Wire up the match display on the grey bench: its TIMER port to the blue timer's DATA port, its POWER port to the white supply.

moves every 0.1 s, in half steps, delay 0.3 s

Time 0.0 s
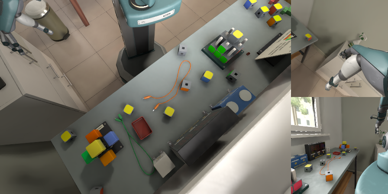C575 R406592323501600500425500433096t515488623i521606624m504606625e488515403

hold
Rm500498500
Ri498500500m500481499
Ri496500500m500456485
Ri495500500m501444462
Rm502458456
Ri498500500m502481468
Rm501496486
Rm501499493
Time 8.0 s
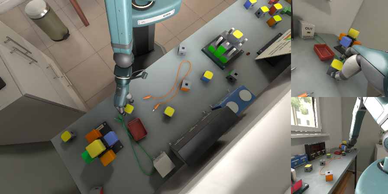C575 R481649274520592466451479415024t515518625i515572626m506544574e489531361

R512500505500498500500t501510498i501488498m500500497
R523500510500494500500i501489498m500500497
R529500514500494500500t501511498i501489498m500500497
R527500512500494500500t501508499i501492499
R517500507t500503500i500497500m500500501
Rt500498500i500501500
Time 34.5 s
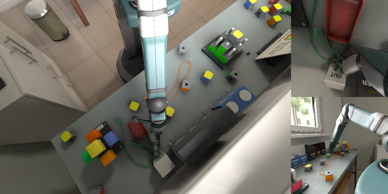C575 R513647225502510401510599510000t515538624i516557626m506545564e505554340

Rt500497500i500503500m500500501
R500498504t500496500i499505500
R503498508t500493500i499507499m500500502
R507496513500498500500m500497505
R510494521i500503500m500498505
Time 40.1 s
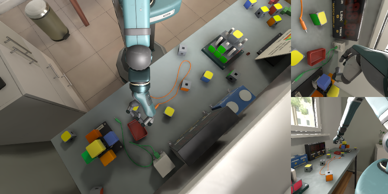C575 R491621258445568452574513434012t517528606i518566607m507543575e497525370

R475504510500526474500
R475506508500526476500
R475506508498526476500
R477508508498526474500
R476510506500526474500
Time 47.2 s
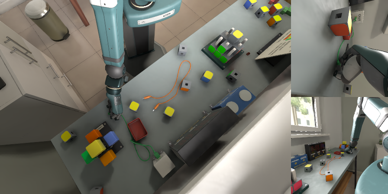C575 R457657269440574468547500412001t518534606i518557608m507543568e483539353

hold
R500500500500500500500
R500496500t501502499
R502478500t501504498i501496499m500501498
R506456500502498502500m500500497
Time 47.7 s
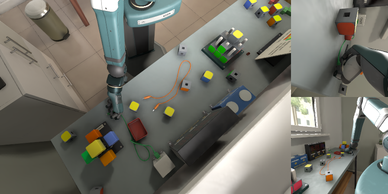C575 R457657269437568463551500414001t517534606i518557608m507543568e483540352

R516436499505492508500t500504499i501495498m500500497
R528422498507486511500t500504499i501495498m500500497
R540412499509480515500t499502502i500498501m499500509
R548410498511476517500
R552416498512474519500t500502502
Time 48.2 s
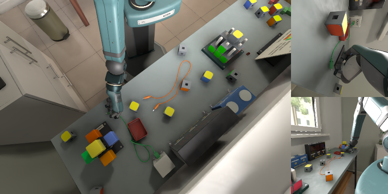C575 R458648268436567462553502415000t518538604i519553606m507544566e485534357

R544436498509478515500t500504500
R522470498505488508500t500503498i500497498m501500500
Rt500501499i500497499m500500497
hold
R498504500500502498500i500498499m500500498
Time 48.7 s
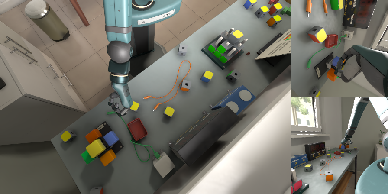C575 R470625268435561454568519429000t518540607i519552608m506543574e492524373

R488518503501512488500t500497500i499503499
R480532502502520480500t500491500i499511500m500500502
R476536502502522478500t500489500i498514500
R476536502500522478500t500490500m500500502
R476536502500524478500i499506500
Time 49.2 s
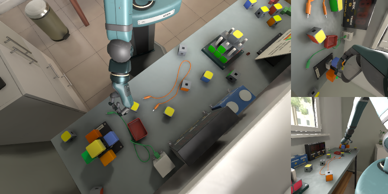C575 R470626268436563456567518428000t517539606i519552607m506543571e492524372

R476536502500524478500m500500501
R478536504500522480500
R478536504500522480500
R476532502500522480500
R480528502501518484500
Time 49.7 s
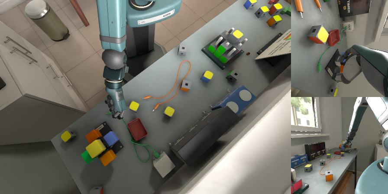C575 R464637269443576471552506415012t517527606i517566608m506543574e488528366

R490514501501510492500
hold
hold
R496520500
R494540498500502500500
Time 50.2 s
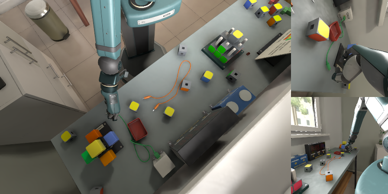C575 R459645270451585481537500407013t517527606i517566608m506543574e485531361

R492548497
R492544499t500505500i500495500
R494536499
R496526498
R498514498i500495500
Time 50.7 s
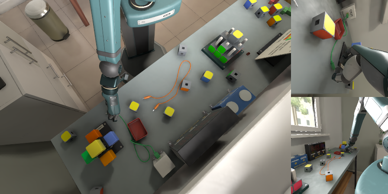C575 R458652270451585482536500407013t517527606i517566608m506543574e484535357

R500504502500500500500t500501500i500495500
R500504502t500502500
Rt500503500i500496500
R498504502500500500500t500501500i500500501
Ri500499499m500500499
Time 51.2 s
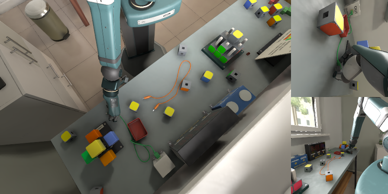C575 R457657269450585481535500406004t517532606i518560607m506543574e482538353

Rt501502498i501497498m500500497
Rt501504498i501495498
Rm500500497
Rm500500497
Rt501505498i501495498m500500497
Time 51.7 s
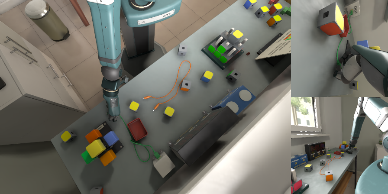C575 R457657269450585481535500406002t517534606i519558607m506543573e482538353

R500494500m500500497
R500484500i501494498m500500497
R500478500i500495499m500500497
R500478502t501503499i500497500m500500497
R500486500t501502499i500498499m500501498
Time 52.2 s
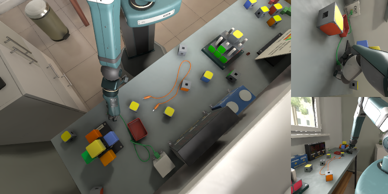C575 R457657269450585481535500406001t517534606i519557607m506543568e482538354

hold
R500500500t500502499m500501501
Rm500500501
R502496500
R510472499502494504500t500503499i500497499m500500501
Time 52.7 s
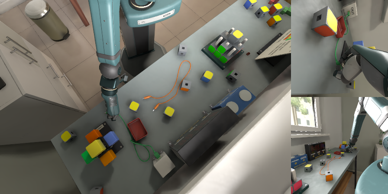C575 R457653269450585481535500406002t518534606i519557607m506544564e483536356

R522444498507488507500
R536422497511480511500t500502499m500500502
R546412496513474513500
R552410496515472515500
R554414496515470515500t500503499
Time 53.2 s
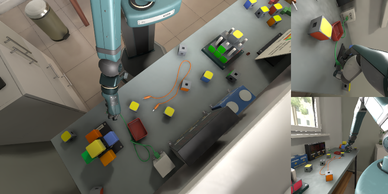C575 R460645269448583481541504409002t518534606i518557608m506544566e485533360

R558424497513468515500i501497499
R560434499511468515500t500504498i501496498m500500499
R564446503511468513500m500500498
R569456504511468513500t500502499i500498499m500500499
R571468506511466513500m500500501
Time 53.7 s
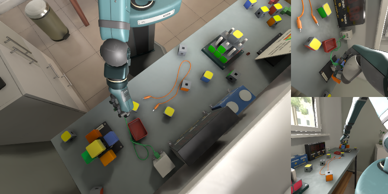C575 R474621268443578475563523426001t518534606i519557608m506544567e492524372

R573474508511466513500
R577482510511466511500
R579488512509466511500
R579494514507466511500
R579500514507466511500
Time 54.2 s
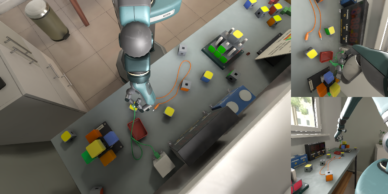C575 R493611269442574465579539453001t518534606i518557608m507544567e497521378

R579506514507466511500
R578512516507466511500
R576518516507466511500
R576522516507466511500
R576528516507464511500
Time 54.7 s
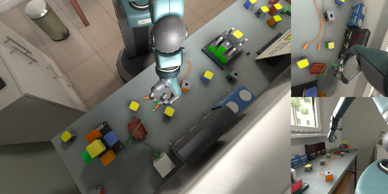C575 R514611272448570451584551483001t518534606i518557608m507544567e503521379

R574532516507464511500
R570538516507466511500t500503499i501497498
R568546517505466512500i501496498
R568554516505466512500m500500499
R568558516505464512500t500504498m500500498
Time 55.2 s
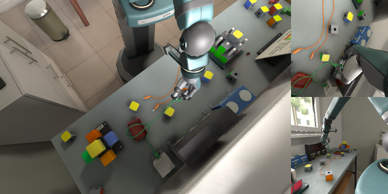C575 R534618276458568440578561514001t518534606i518557608m507544567e509523376

R568564516505464512500i501495497m500500497
R565566515505466512500
R563566509505468510500m500501498
R558562503505472508500
R546552496502482506500
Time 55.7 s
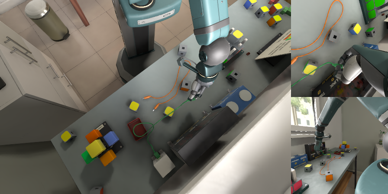C575 R553634280472568432561567542001t518534606i519556608m507544565e518529368

R529538492500490502500
R515520493
Rt500503499i500496498
Rt500502499i500497498m500499502
Rm500499503
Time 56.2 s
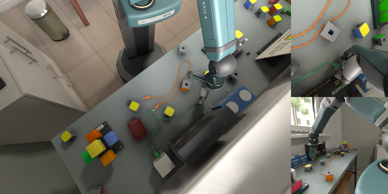C575 R565648279481568429549569554002t518534606i519556608m507545563e527538360

R498500500502500500500m500499503
R492502499513504507500m500500502
R484506497523508512500
R480510498529510516500
R478508498529510516500
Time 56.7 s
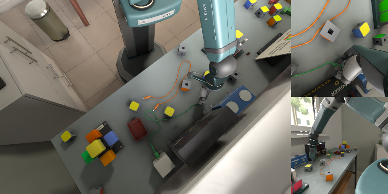C575 R565648279481569430548569555001t518534606i519556608m507544566e528539360

R478508496529510516500
R478512496527508516500
R484518497521506512500
R490520499515504507500i500498499m500500501
R494514500506502503500t500501500i500499500
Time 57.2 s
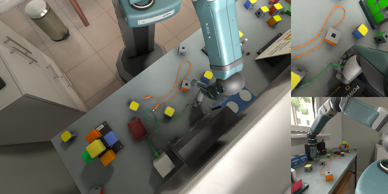C575 R559651279464581453544559568001t518534606i519556608m507544567e530548351

Rt500499500i500501500m500500499
Rt500496500i500503500m500500499
Rt500494500i499505499
Rt500493500i499510500m500499503
Rt500496500i499509500m500500505
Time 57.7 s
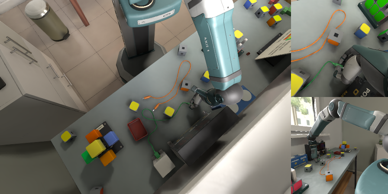C575 R556654279459583461543555572002t518533606i518557608m507544567e531555347

Ri499509500m500500506
R502500500i499507501m500500505
R502492500500502500500i499506501
R502480502498504500500i499505502
R500470502492508497500i500501501
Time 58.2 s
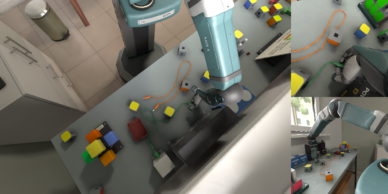C575 R556654279459583461543555572013t517527606i518565606m507544572e531555347

R496464504488514495500i500498500
R494466504485516493500i501497500
R496470504485516493500i500497500
R498482502490512495500i500498500
R500494500
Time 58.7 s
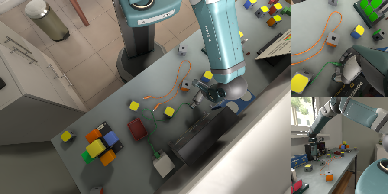C575 R556647280458581459550558564015t518526606i517569608m507543574e529550350

hold
hold
R498500500496514498500
R498500500492530495500t500502499i501497499m500500499
R498500500492534495500t499500500i500499500m499500500
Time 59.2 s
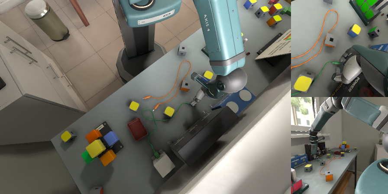C575 R556644280458580457556560557014t518527606i517567608m507543574e527544354

R498500500492534495500t500502500i501498499
R498500500491534493500t500500501i500501500m500500501
R496500500491534493500
R498500500493534491500
R498502500493534491500
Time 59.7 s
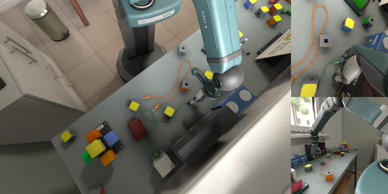C575 R555644280451579464572560535012t517528606i518565607m506543574e526543355

R496500500493534491500
R496498500493534491500
R496498498493534489500
R496502500493534489500
R496500500493534489500
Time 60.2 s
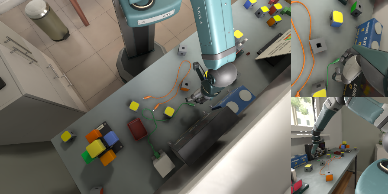C575 R554644281447582476583555505012t517528607i518566607m506543574e524540357

R496498500495534488500
R496500498495534488500
R496502498495534486500
R496500500495532486500
R494498500495532486500
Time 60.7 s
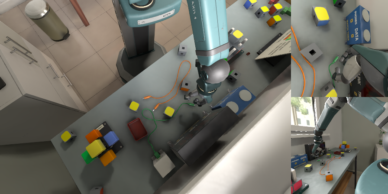C575 R553644281451586488585545474012t517528607i518566607m506543574e522537358

R494498500495532484500
R494500500495532484500
R494500500495532484500
R494500500497532484500
R494500500497532484500
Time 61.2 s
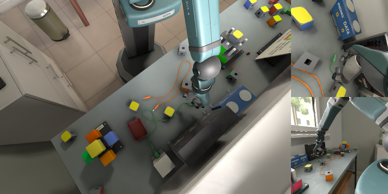C575 R552644281461592498578532446012t517528607i518566607m506543574e519535361

R492500501497532482500
R492498501495532482500
R492500501497530482500
R492500503497530482500
R494500500496530480500
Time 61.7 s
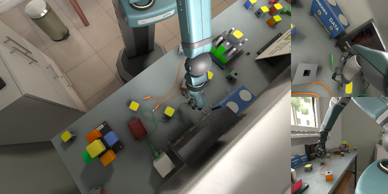C575 R551645282476597504561518423012t517528607i518566607m506543574e517532363

R492500501496530480500
R492502503496530480500
R492500503496530478500
R492500501496530478500
R492502503496528478500
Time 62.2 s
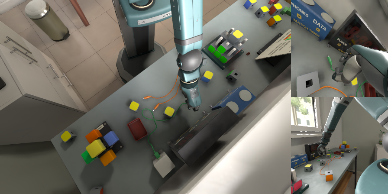C575 R550645282496600505538506408012t517528607i518566607m506543574e515530365

R492502503498528478500
R492502503498528478500
R492502503496528476500
R492502503496526476500
R492500503498526476500
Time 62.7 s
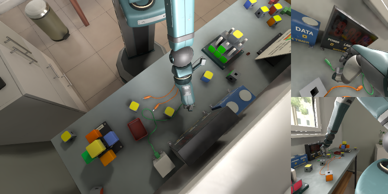C575 R549645283518598500511498401012t517528607i518566607m506543574e513529366

R492502503498526474500
R490504505496526474500
R492502505496524474500
R492502503498524474500
R492504503498524472500
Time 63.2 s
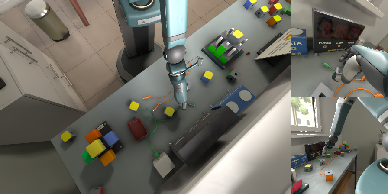C575 R547645283539591490485495401012t517528607i518566607m506543574e512528366

R494504502498522474500
R496502502499514484500
hold
hold
hold
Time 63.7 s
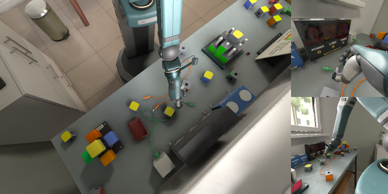C575 R546645283557579477463500407012t517528607i518566607m506543574e512529365

R519516492500496500500
R541532485500492500500
R549542482500492500500
R545544484500492500500t500505499i500495500
R531542489500494500500
R518534495i500495500
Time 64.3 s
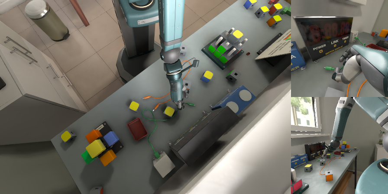C575 R551649282558579478465500406012t517528607i518566607m506543574e514532361

R508518497t500502500i500495500
Ri500495500
Rt500501501
Rt500497500i501496500
Rt500499500i500499500
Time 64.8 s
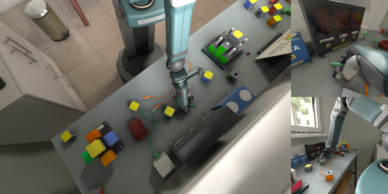C575 R558658279559579481469500405004t518533606i518561607m506543574e519540354

Rt500502499i501497499m500500498
R500504502t500506499i501496498m500500497
Rt500506498i501495498m500500497
Rm500500497
Rt500505498i500495498m500500497
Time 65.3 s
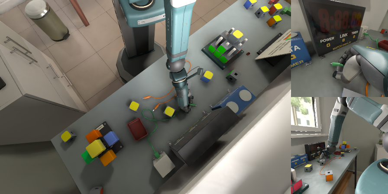C575 R558658279559578481469500405003t518532606i519557607m506543574e519540354

R500500500t500506498i501494498m500500497
R500482500504502498500t500508496i501492496m500500497
R500464498508506495500m500500497
R500466496513514489500t500507497i501494497m500500497
R502480494519520482500t500504499i501496498m500500497
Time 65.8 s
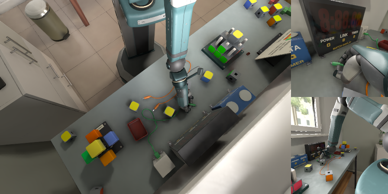C575 R558658279559579481469500405001t518534606i519556607m507544569e519540354

R503492492521522482500m500500497
R503496492521522482500m500501498
R503498492521524482500
R503498494521524482500
R502498494521524484500
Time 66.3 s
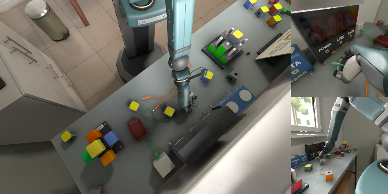C575 R559652278565574483457517411001t518534606i519556608m507544564e518536358

R502496494519524484500
R503496494519526484500
R503496494521526486500
R503498494521526486500
R503496494519526486500
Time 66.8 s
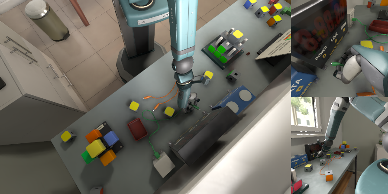C575 R560651276572566480443541429001t518534606i519556608m507544563e518536359

R503498494519528488500
R503496494517526489500
R504498496511516493500
hold
hold
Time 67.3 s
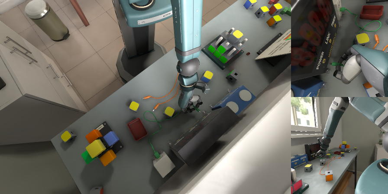C575 R561650274575561473434560455001t518534606i519556608m507545563e519536359

hold
R507502489498500498500
R514504481
R515502483498500498500
R507500491
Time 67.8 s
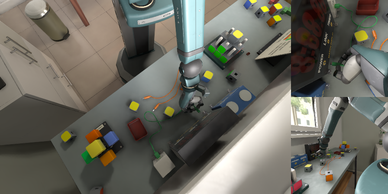C575 R562649274574560470433564463001t518534606i519556608m507545563e519536358

R503498494
R504500496
R504500496
R504500496
hold
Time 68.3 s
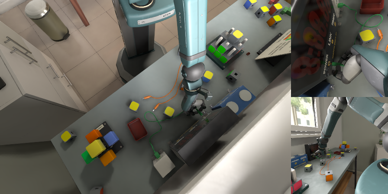C575 R565650270575558469434565462001t518534606i519556608m507545563e520538356

hold
hold
R502500498t502507496i501494497
R504500496t502509495i501492496
R505500494t502510495i501491495
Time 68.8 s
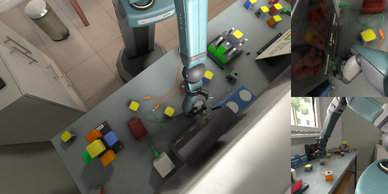C575 R565650269575558469434565462001t517534606i519556608m507545563e521539356

R507498493t502511495i502489495
R507498491t502513493i502488493
R507498491t503515492i503487492
R507500489t503516491i502485490
R507500489t504518490i501483488
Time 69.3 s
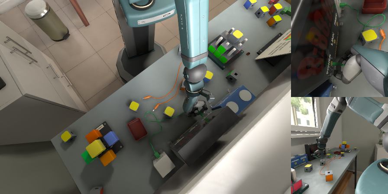C575 R566649268575558470434565462000t517535606i519556607m507545563e521539356

R507502491i503484489m500501499
R507502491500498500500i504484490
R507500491
R507496491
R507498491
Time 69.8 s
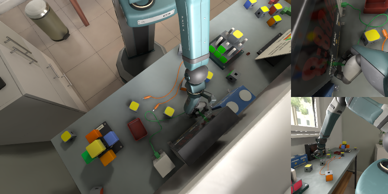C575 R567650267575558470434565462000t516535605i519556607m507545563e522540355

R507498489
R505498490
hold
hold
R504498496
R500500498
